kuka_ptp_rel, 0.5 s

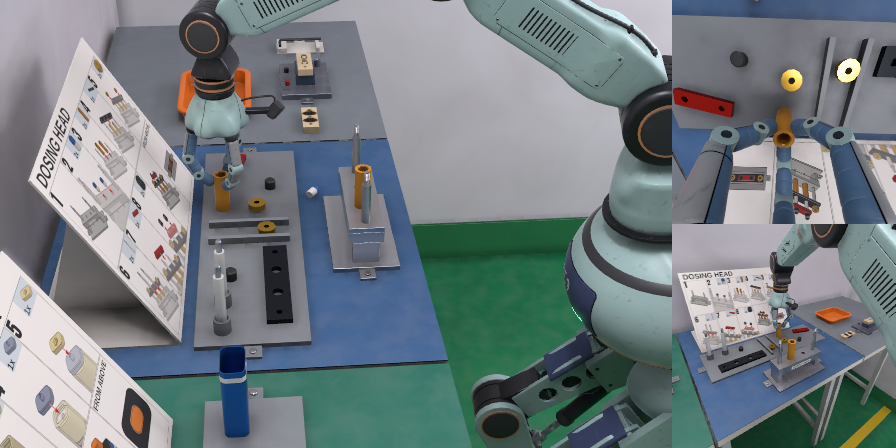R joints 12 41 66 2 62 -77, 590 -130 60, 0 -1 -100, 43 90 -1, 19, tips 0 -17 146, 15 9 146, -15 9 146. Torso joints 202. Camera 457 1102 811, -3 -82 -56, -100 3 1

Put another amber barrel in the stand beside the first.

PTP_REL {A1 0.16, A2 -6.92, A3 6.78, A4 0.03, A5 0.13, A6 0.33}
GRIP(4.1)
